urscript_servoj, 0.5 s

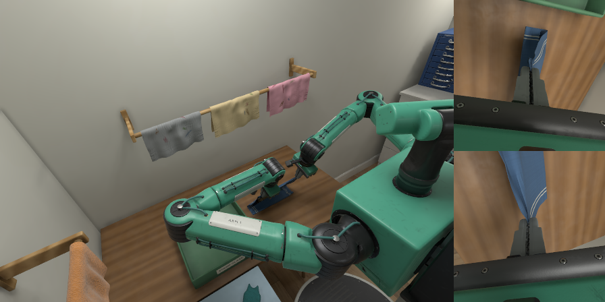R joints 99 24 -100 124 74 -84 13, 473 -35 951, 33 -1 -95, 95 -2 33, 2. L joints 98 49 -99 134 72 -83 -4, 470 170 957, 33 -1 -94, 94 -2 33, 2. Torso joints 597. Base. Camera -103 559 1730, 74 -32 -60, -48 -87 -13
servoj([1.7243, 0.4272, -1.7436, 2.1711, 1.2932, -1.4687, 0.2239]) # right
rq_move(249) # right
servoj([1.7038, 0.8468, -1.7223, 2.3468, 1.2545, -1.4434, -0.0650]) # left
rq_move(250) # left
set_torso([0.597])
set_base([0.000, 0.000, 0.0000])

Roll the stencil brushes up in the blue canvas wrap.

servoj([1.6550, 0.4275, -1.7497, 2.1824, 1.3503, -1.4460, 0.2307]) # right
rq_move(248) # right
servoj([1.6414, 0.8495, -1.7453, 2.3670, 1.3051, -1.4354, -0.0507]) # left
rq_move(248) # left
set_base([0.000, 0.000, -0.0001])
